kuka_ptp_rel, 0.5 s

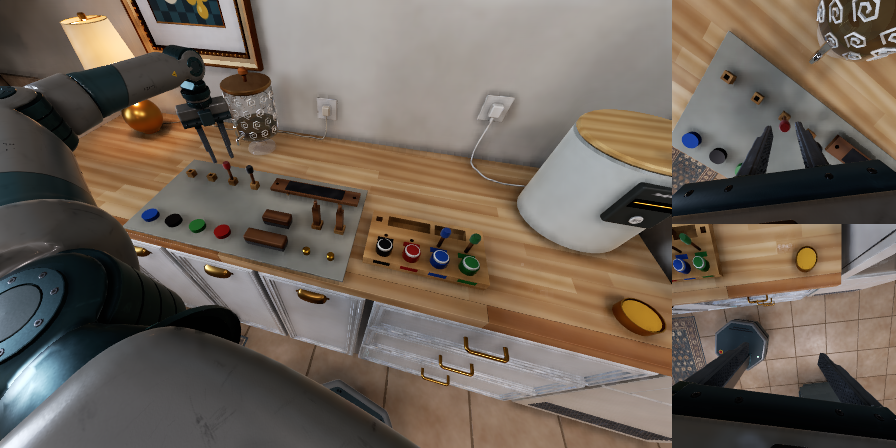R joints 157 78 -130 129 -64 103 -130, 370 -424 1227, 0 0 -100, 0 -100 0, 128. L joints 96 79 -98 77 -88 89 -122, 524 697 1039, 0 0 -100, 86 -50 0, 42. Torso joints 783. Base. Head 30 50. Camera 121 39 1503, 56 32 -77, 50 -87 0

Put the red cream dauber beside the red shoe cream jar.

L: PTP_REL {A1 -0.32, A2 -0.04, A3 -0.07, A4 0.29, A5 0.02, A6 -0.39, A7 0.33}
